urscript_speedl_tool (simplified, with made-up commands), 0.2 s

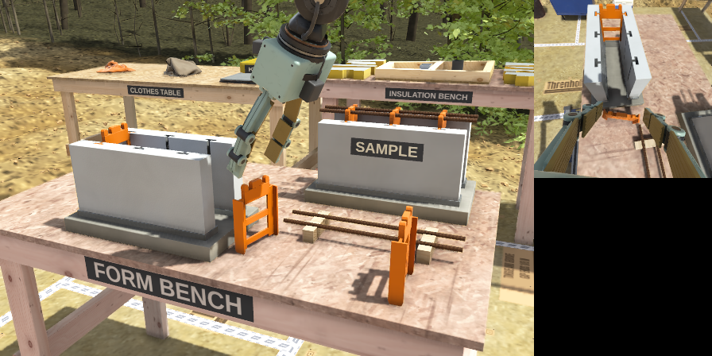R -29 293 948, -35 89 29, 63 0 77, 99. Base. Camera 1185, -1 33 94, 100 3 0

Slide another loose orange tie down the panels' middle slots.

speedl(in_tool([-0.033, 0.000, 0.062, 0.03, -0.02, 0.02]), a=5)
rq_move(112)
set_base([0.000, 0.000, 0.00])
